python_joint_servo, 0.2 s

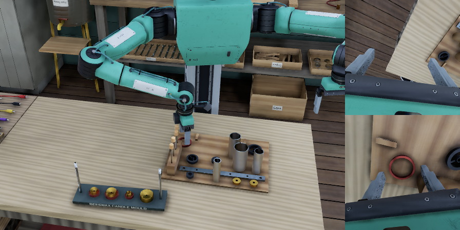R joints 88 42 -109 121 78 -73 -17, 457 -156 828, 0 0 -100, 99 14 0, 73. L joints 101 54 -92 91 97 -97 37, 622 356 1048, 0 0 -100, 0 -100 0, 110. Torso joints 600. Camera 1808 -307 1923, -81 6 -59, 8 100 -1
right.servo_j([1.543, 0.733, -1.900, 2.111, 1.370, -1.281, -0.298])
right.gripper.move(0.073)
left.servo_j([1.766, 0.943, -1.600, 1.587, 1.689, -1.698, 0.650])
left.gripper.move(0.110)
torso.move(0.600)

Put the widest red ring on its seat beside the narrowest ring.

right.servo_j([1.530, 0.732, -1.905, 2.108, 1.354, -1.273, -0.295])
